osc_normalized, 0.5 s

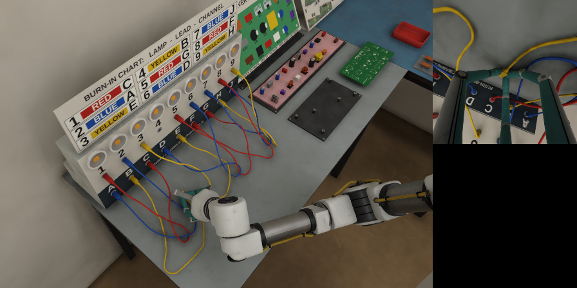R 608 -72 12, 66 -18 -73, 26 96 0, 8, tips 0 -13 199, 3 7 197, -7 7 198. Base. Camera 266 264 957, 32 -48 -82, -82 -57 1

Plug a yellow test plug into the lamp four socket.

[0.001, -0.011, 0.425, 0.007, 0.032, 0.069, 0.87, 0.000, -0.003, 0.002, 0.000, 0.003, 0.005, -0.005, 0.004, 0.004, 0.000, 0.000, 0.000]
